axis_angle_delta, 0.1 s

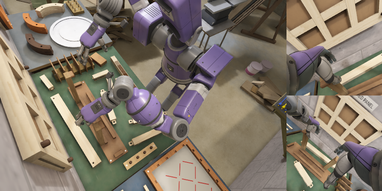R 427 -191 385, 0 0 -100, 100 0 0, 96, tips 15 -12 123, 23 106 124, 6 106 125, -10 41 66. L 594 -15 285, 9 -16 -98, -98 14 -12, 56, tips 15 -12 124, 24 -82 125, 6 -84 125, -10 -41 66. Base. Camera 689 253 927, -45 -26 -85, -70 70 15

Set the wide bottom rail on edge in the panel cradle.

right position: 0.0 0.0 0.0; rotation: 0.98 0.00 0.22 0.1; thumb: 0.0 0.0 0.0; index: 0.0 0.0 0.0; middle: 0.0 0.0 0.0; ring: 0.0 0.0 0.0
left position: 1.0 -3.5 -3.9; rotation: 0.03 -0.78 0.62 2.8; gripper: 5.7; thumb: 0.0 0.1 0.0; index: 0.0 -0.1 0.0; middle: 0.0 0.0 0.0; ring: 0.0 0.0 0.0
